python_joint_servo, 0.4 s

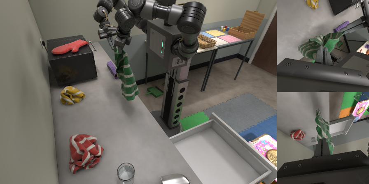R joints 130 13 -108 91 -32 45 -73, 493 66 1315, -11 60 -80, -99 -6 9, 2. L joints 147 35 -122 99 -54 55 -52, 490 194 1346, 0 -44 -90, -65 -68 33, 4. Torso joints 807. Camera 766 1016 1739, -33 -70 -63, -90 43 0
right.servo_j([2.266, 0.227, -1.885, 1.586, -0.558, 0.781, -1.268])
right.gripper.move(0.002)
left.servo_j([2.559, 0.619, -2.129, 1.728, -0.944, 0.965, -0.903])
left.gripper.move(0.004)
torso.move(0.807)

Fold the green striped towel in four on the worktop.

right.servo_j([2.394, 0.186, -1.940, 1.607, -0.613, 0.774, -1.253])
right.gripper.move(0.000)
left.servo_j([2.546, 0.648, -2.135, 1.738, -0.913, 0.965, -0.973])
left.gripper.move(0.003)
